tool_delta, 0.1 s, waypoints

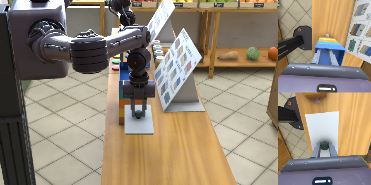R 9 668 1154, 0 100 0, 100 0 4, 26. L -46 631 1526, 0 100 0, 100 0 4, 27. Base. Camera 840, 1 45 89, 100 -2 0

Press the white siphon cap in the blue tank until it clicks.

R554501436500500499490 L500499507500499499501 B500500500
